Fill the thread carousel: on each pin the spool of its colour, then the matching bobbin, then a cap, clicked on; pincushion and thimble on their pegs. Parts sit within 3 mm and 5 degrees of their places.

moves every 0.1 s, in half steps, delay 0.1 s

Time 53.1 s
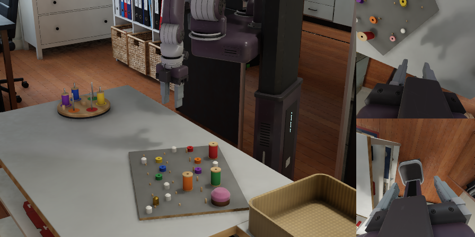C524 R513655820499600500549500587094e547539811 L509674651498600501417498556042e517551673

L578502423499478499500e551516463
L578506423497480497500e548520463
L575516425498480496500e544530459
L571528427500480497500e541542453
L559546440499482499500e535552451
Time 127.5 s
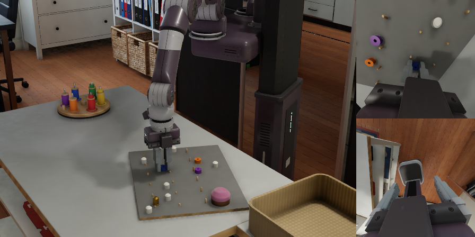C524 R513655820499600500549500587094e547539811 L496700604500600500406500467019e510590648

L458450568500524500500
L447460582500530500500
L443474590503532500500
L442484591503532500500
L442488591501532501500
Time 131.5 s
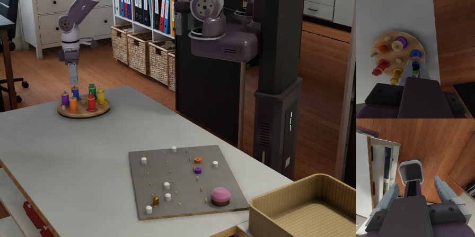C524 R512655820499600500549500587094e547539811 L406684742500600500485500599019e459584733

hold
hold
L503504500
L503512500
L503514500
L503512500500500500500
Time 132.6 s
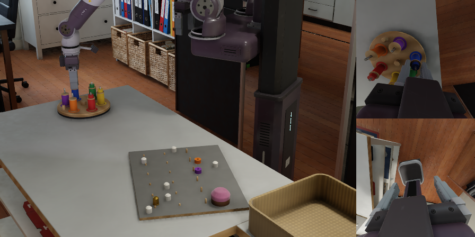C524 R512655820499600500549500587094e547539811 L406689742500600500485500599029e459587733

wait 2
L501478501
L506456497
L529454472
L553462443
L568476427
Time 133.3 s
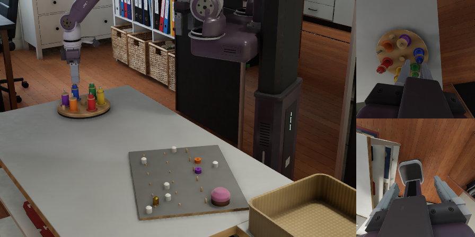C524 R512655820499600500549500587094e547539811 L412680736500600500485500599029e463576729

L575490423500500500505
L577498421
L577500421
L577502421
L577504421
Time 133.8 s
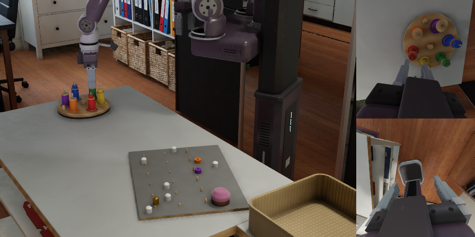C524 R512655820499600500549500587094e547539811 L432680715499600501485499599034e471565716

L577504421
L575502420
L574502421
L577504421
L577504421
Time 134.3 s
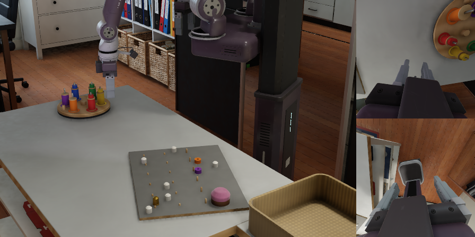C524 R512655820499600500549500587094e547539811 L452681693499600501485499599034e479560702

L574502421
L575502420
L577504421
L577504421
L577504421
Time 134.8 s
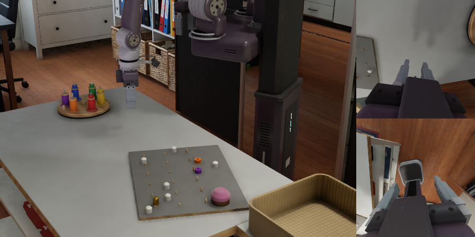C524 R512655820499600500549500587094e547539811 L474682669499600501485499599034e490560685

L575504420
L575504420497498497500
L575502420
L577502421499500499500
L577504421
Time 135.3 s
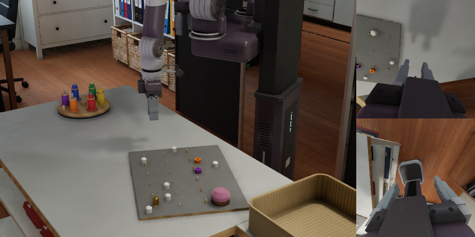C524 R512655820499600500549500587094e547539811 L491683649499600501484499599034e504561671

L577504421
L575504420
L574506421
L574512421
L574520424
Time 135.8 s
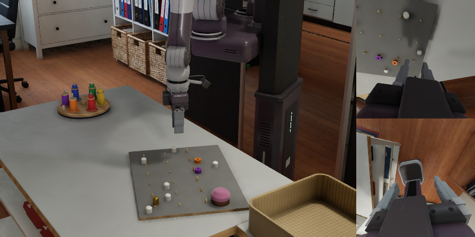C524 R513655820499600500549500587094e547539811 L511685628499600501484499599034e519567659

L564534431
L551544446
L533544468
L514534488
L504518498
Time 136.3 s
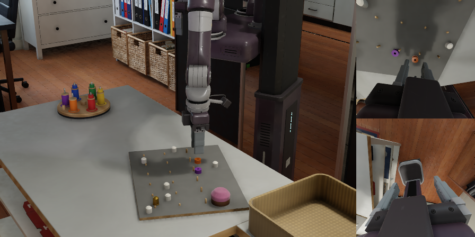C524 R513655820499600500549500587094e547539811 L523696616500600501484499599034e526579651

hold
hold
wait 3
L499498501
hold
hold
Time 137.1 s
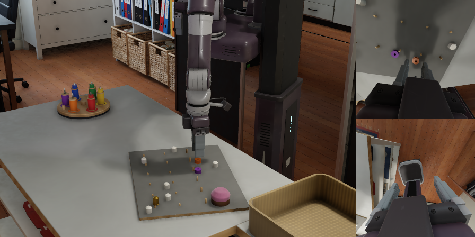C524 R513655820499600500549500587094e547539811 L523696615500600500484500599034e526579651

hold
L497516503
L497532503
L499532501
L499522501
L500510503
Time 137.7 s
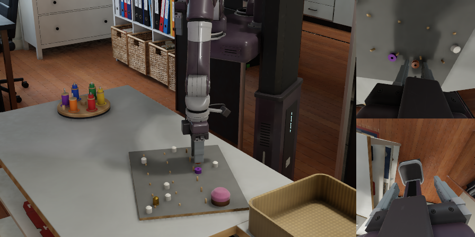C524 R513655820499600500549500587094e547539811 L522703616500600500484500599034e526585649

hold
hold
L501498501500500500466
hold
hold
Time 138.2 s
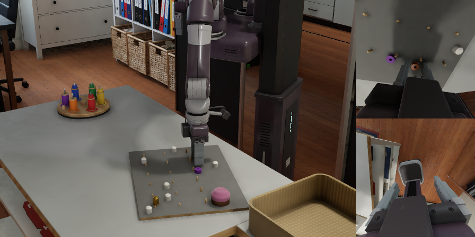C524 R513655820499600500549500587094e547539811 L522703616500600500484500599019e526585649

hold
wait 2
L499478504
L496452504
L485428513
L471414528
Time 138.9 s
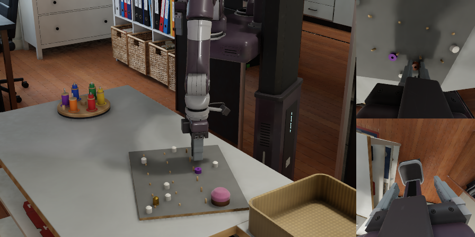C524 R513655820499600500549500587094e547539811 L522697616500600500484500599019e525577652

L451422547
L434442562501500501500
L424464569
L420482570
L419492572
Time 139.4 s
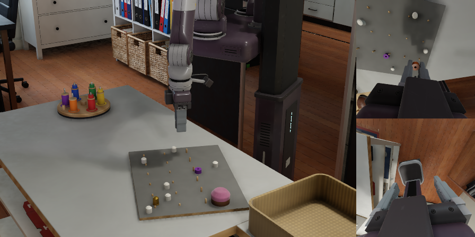C524 R513655820499600500549500587094e547539811 L505681631500600499484501599019e514562664

L417496573
L419500575
L417500573
L419498575
L419498575
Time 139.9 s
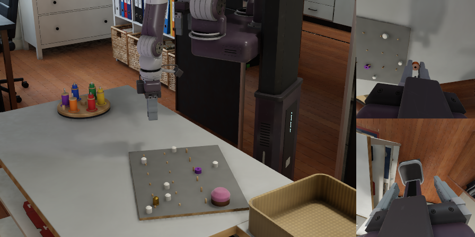C524 R513655820499600500549500587094e547539811 L483681650500600499484501599019e498560675

L417500573
L417500573
L417498573
L419498575
L419500575
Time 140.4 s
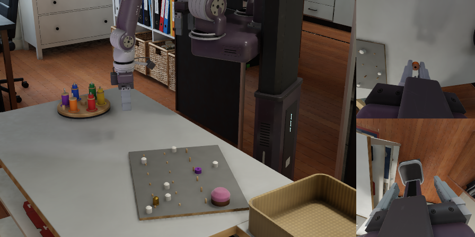C524 R512655820499600500549500587094e547539811 L460680670500600499484501599019e484561689

L419500572
L419500572
L417498573
L419498575501500501500
L419498575
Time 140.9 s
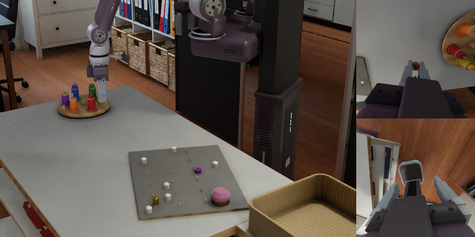C524 R512655820499600500549500587094e547539811 L437681690500600499484501599019e472566703

L419498572
L419500572
L423500570
L431500562
L450504544
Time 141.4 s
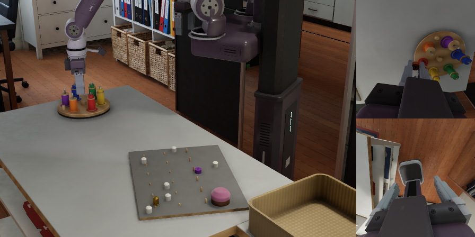C524 R512655820499600500549500587094e547539811 L415681709501600499484501599019e463575714

L471506528
L488504513
L499500504
hold
hold
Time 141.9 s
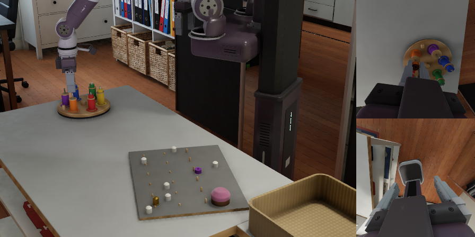C524 R512655820499600500549500587094e547539811 L409682714500600500484500599019e461578716

hold
hold
L503496500
L504496498
hold
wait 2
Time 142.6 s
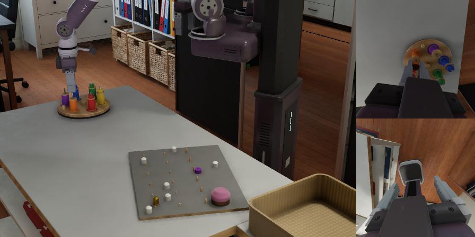C524 R512655820499600500549500587094e547539811 L410682714500600500484500599019e461578716

L503500503
L504504501
L503506500
L503506500
L501506501500500500500
L501504501
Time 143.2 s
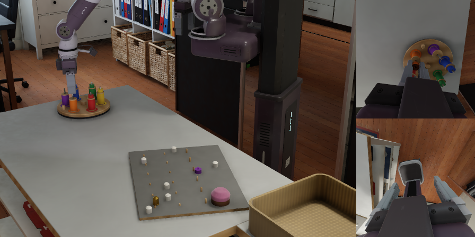C524 R512655820499600500549500587094e547539811 L410684714500600500484500599019e461580716

L503502500
hold
hold
L504506501
L504512501
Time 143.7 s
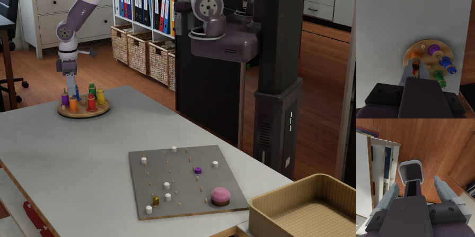C524 R512655820499600500549500587094e547539811 L410685714500600500484500599019e460581716

L503514500
L503512500
L503508500
L504504501500500500510
hold
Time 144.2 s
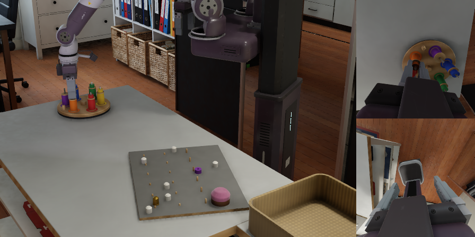C524 R512655820499600500549500587094e547539811 L410688714500600500484500599019e460583716

hold
hold
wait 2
L501476501
L506458497500498500500
L528464476500486500500
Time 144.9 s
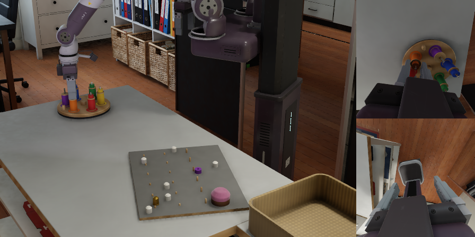C524 R512655820499600500549500587094e547539811 L410686714500600500484500599029e461580716

L549480453500472500500
L559490443500466500500
L563496439500464500505
L563500439500464500500
L562500440499464499500
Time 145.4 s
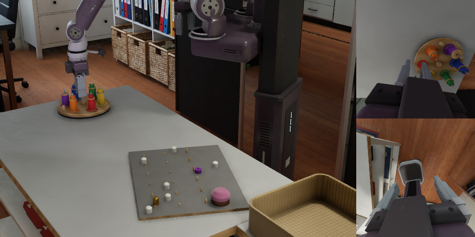C524 R512655820499600500549500587094e547539811 L423682700499600501457499590034e468571707

L563500441499464499500
L563502441500464500500
L562502440500466500500
L563502439499464499500
L563502441499464499500
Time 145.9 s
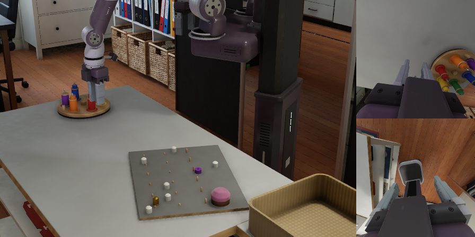C524 R512655820499600500549500587094e547539811 L440683683499600501429499571034e475567695

L562500440499464499500
L563502439499464499500
L563502439500464500500
L562500440500466500500
L562502440499466499500
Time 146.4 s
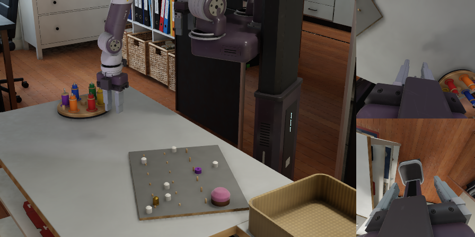C524 R512655820499600500549500587094e547539811 L457684667499600501410499543034e484565683

L563502439499464499500
L562502440499464499500
L562502440499464499500
L562502440499464499500
L560502439499464499500
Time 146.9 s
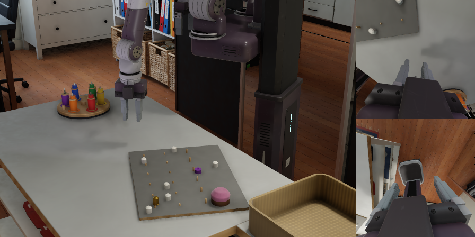C524 R512655820499600500549500587094e547539811 L474685650499600501400499509034e495566672

L562502437499464499500
L563502439499466499500
L562502440499466499500
L560502439497464500500
L560502439499464499500
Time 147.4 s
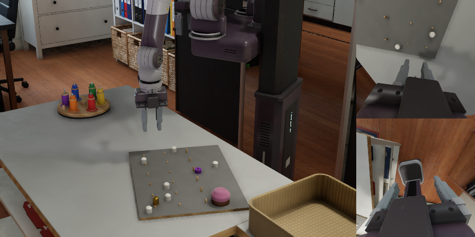C524 R513655820499600500549500587094e547539811 L490686633499600501403500476034e507569662

L562502437499464499500
L562502437499464499500
L562502437499464499500
L562502440499466499500
L563506439499464499500
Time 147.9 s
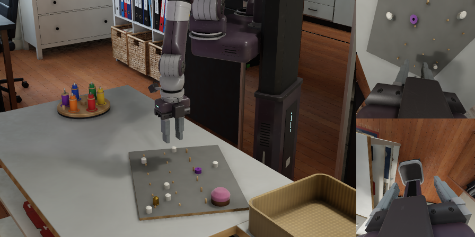C524 R513655820499600500549500587094e547539811 L507687616500600501417500444034e518574654

L560512439499464499500
L555522445499468499500
L548530452499472499500
L530532468499482499500
L514528485497492500500
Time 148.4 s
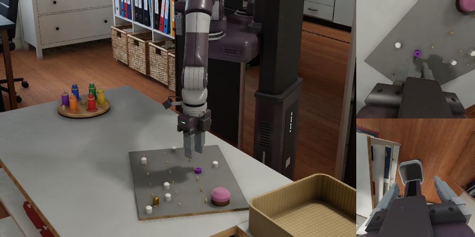C524 R513655820499600500549500587094e547539811 L522693601500600501437501422034e526585647

L503516497
hold
hold
L501498501500500500500
hold
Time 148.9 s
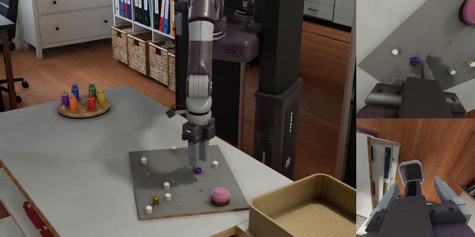C524 R513655820499600500549500587094e547539811 L523696600500600500439500421034e527587646

L500500500
L499514501
L500530503
L500530503
L499522501
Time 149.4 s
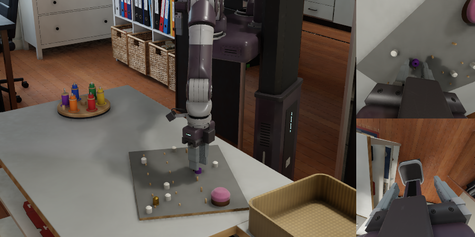C524 R513655820499600500549500587094e547539811 L523701600500600500439500421034e527592645

L500512503
hold
hold
L500498500500500500466
L500498500
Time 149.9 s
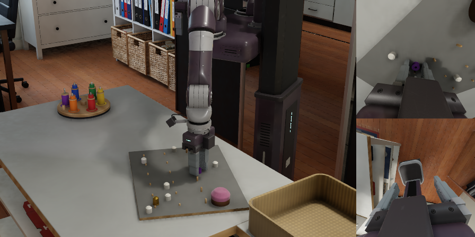C524 R513655820499600500549500587094e547539811 L523703600500600500439500421034e527593645

hold
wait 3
L500498503
hold
L499498504
hold
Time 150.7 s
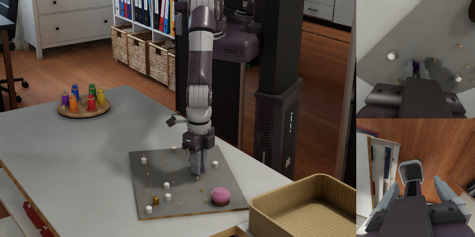C524 R513655820499600500549500587094e547539811 L523703600500600500439500421018e527593645

hold
L499498501
hold
L499494501
L500476503
L499452504499502499500
L491426513500506500500
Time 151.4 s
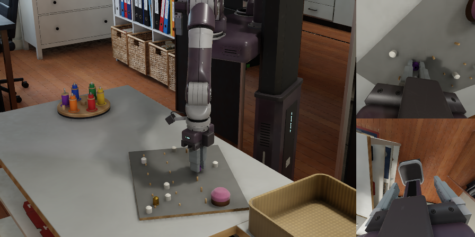C524 R513655820499600500549500587094e547539811 L522698600500600499438500421018e526588646

L478408526500512500500
L459412544503520500500
L444430560503528500500
L433454571501534501500
L427474577501538501500
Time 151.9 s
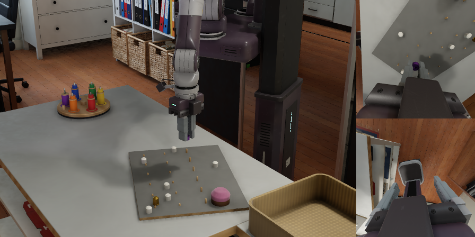C524 R513655820499600500549500587094e547539811 L511679613500600499423499436018e519568656

L426488579503538500500
L426496579503538500500
L426498579501538501500
L426498579501538501500
L427500577501538501500
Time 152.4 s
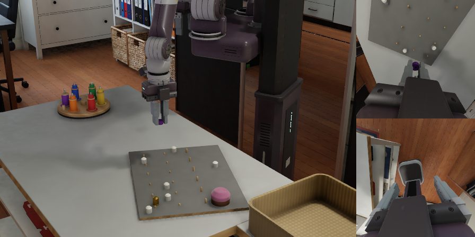C524 R513655820499600500549500587094e547539811 L490677634500600499406500467018e506562667

L427500577501538501500
L426498579501538501500
L426498579501540501500
L426500579501540501500
L429500579501538501500
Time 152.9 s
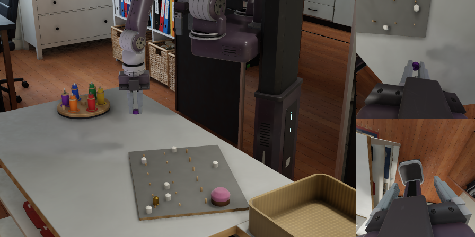C524 R512655820499600500549500587094e547539811 L470678654500600499400500503018e493560679

L429498579501538501500
L427498577501538501500
L429500576503538500500
L427500577503540500500
L427498577501540501500
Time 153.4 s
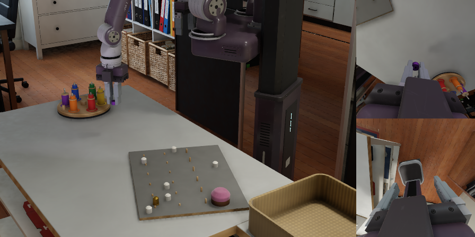C524 R512655820499600500549500587094e547539811 L450678675501600500408501538018e481561692

L429498579501538501500
L429498579501538501500
L427498577501538501500
L429500576501538501500
L427500577501538501500
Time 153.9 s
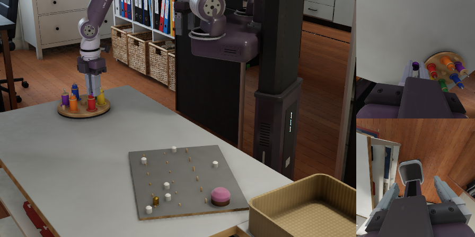C524 R512655820499600500549500587094e547539811 L430678696501600500427501568018e471566706

L427500577501538501500
L429498579501540501500
L429498579501540501500
L429502576501538501500
L432506573501536501500
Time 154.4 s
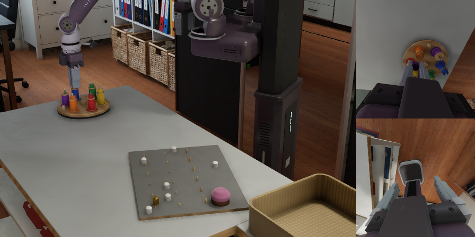C524 R512655820499600500549500587094e547539811 L410678716501600500456501590018e462576718

L440512567501532501500
L459516547500522503500
L477518528500514503500
L492510512
L500502503
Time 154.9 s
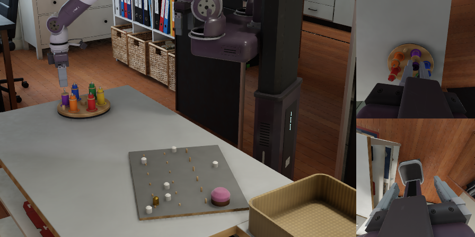C524 R512655820499600500549500587094e547539811 L399682727500600500473500596018e457587724

hold
hold
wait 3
L506498500
hold
hold
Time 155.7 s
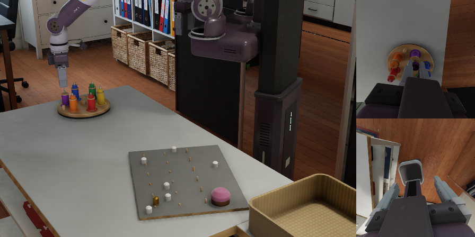C524 R512655820499600500549500587094e547539811 L399682727500600500473500596018e457587724

L503496500
hold
L503498500
L503502500
L503504500
L503506500
L503506500
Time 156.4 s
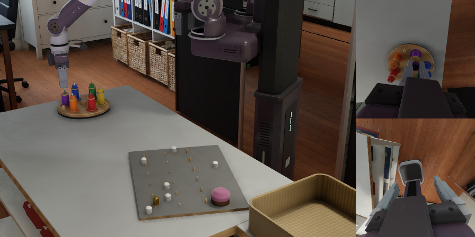C524 R512655820499600500549500587094e547539811 L399683727500600500473500596018e457588724

L501506501
L501504501
hold
hold
hold
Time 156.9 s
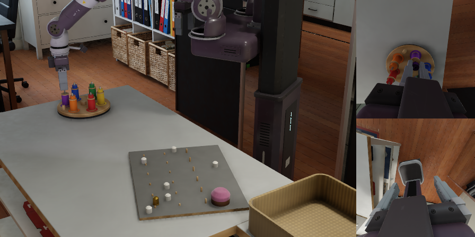C524 R512655820499600500549500587094e547539811 L399685727500600500473500596018e457589724

L503504500
L503512500
L503514500
L503512500
L501508501
L501502501500500500511
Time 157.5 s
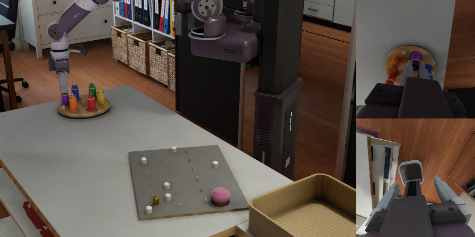C524 R512655820499600500549500587094e547539811 L399688727500600500473500596018e456592724

L503500500
hold
hold
hold
hold
L501474501
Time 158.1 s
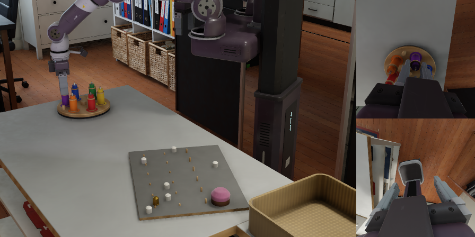C524 R512655820499600500549500587094e547539811 L399689727501600500473500596029e456592724

L508454497
L533454473500496500500
L561464447500490500500
L579478434500486500500
L586490429500486500500
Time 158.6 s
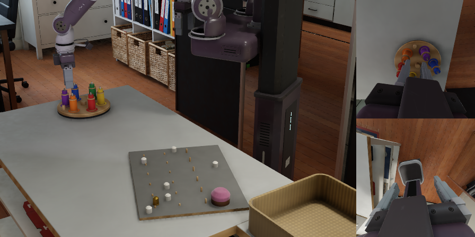C524 R512655820499600500549500587094e547539811 L410679717500600500467500594029e462576718

L584498428500486500500
L584502428499486499500
L586504429500486497500
L587504428500486497500
L585504427499486499500
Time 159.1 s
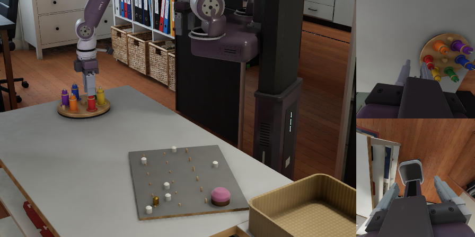C524 R512655820499600500549500587094e547539811 L433680697500600501454499589029e472566706

L586504429499486499500
L586504429499486499500
L584504428499488499500
L585504427500488500500
L584504428500486500500
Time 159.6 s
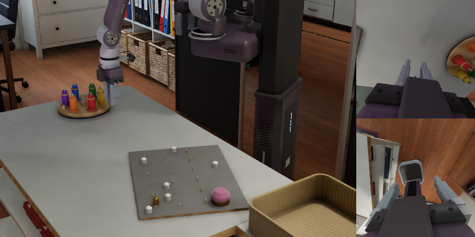C524 R512655820499600500549500587094e547539811 L456682678499600501443499582029e482562692

L584504428499486499500
L586504429497486497500
L585504427496486499500
L584504428499486499500
L585504427499486499500
